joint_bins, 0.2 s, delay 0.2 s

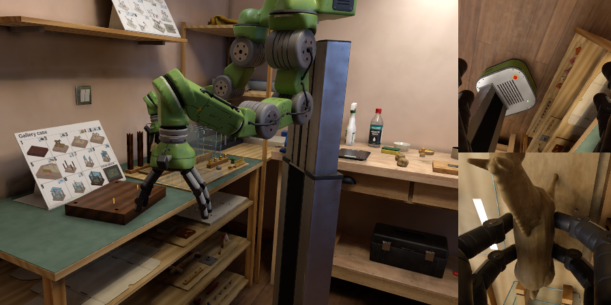R joints 52 33 21 38 128 135 121, 380 -592 928, -17 17 -97, 70 -67 -24, 31, tips 18 -24 147, 18 23 147, -18 22 146, -18 -22 146. L joints 35 -10 79 42 121 147 -118, 439 449 1046, 0 0 -100, 92 -39 0, 126, tips 18 74 147, 18 -74 147, -18 -74 147, -18 74 147. Torso joints 820. Base. Camera 524 1223 1356, -25 -94 -23, -97 25 4

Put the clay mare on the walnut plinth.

128 128 128 128 128 128 128 29 128 128 128 128 128 128 128 128 128 128 128 128 128 128 128 128 128 128 128 255 128 128 128 128 128 128 128 128 128 128 128 128 128 128 128 128
